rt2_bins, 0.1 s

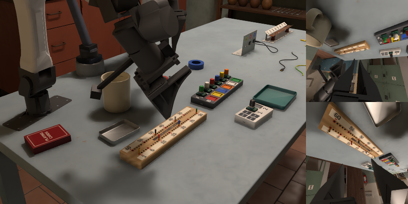R 428 -278 102, 40 39 -83, -72 69 -2, 75. L 348 -64 144, 39 -51 -77, 80 60 0, 13. Camera 720 -833 441, -43 77 -46, 87 49 0

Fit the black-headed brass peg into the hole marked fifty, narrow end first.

0 128 126 130 132 124 109 1 128 128 128 128 128 128 212
